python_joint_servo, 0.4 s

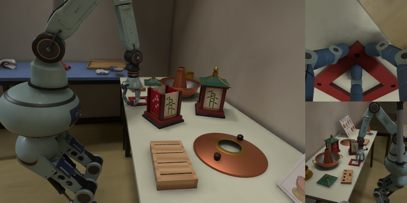R joints -17 27 131 -14 13 -85, 318 107 14, 1 -1 -100, -43 90 -1, 28, tips 0 -20 146, 19 12 146, -20 12 146. Torso joints 247. Base. Camera 336 -851 411, 9 92 -37, 100 -7 5
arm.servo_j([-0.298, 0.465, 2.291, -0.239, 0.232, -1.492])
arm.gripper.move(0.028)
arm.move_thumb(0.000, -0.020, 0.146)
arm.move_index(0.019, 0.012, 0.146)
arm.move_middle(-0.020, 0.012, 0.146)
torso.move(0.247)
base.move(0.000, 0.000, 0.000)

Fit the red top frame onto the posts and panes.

arm.servo_j([-0.308, 0.258, 2.298, -0.135, 0.430, -1.591])
arm.gripper.move(0.013)
arm.move_thumb(0.000, -0.009, 0.141)
arm.move_index(0.006, 0.004, 0.139)
arm.move_middle(-0.006, 0.002, 0.139)
